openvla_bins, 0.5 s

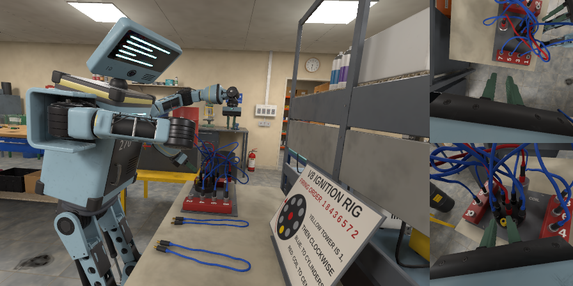R -110 130 1060, 62 62 48, 50 17 -85, 21. L 95 -94 1253, -8 99 -10, -99 -7 13, 21. Base. Camera 455, 5 -99 -16

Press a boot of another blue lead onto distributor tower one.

122 119 45 100 145 187 49 128 128 128 128 128 128 49 128 128 128
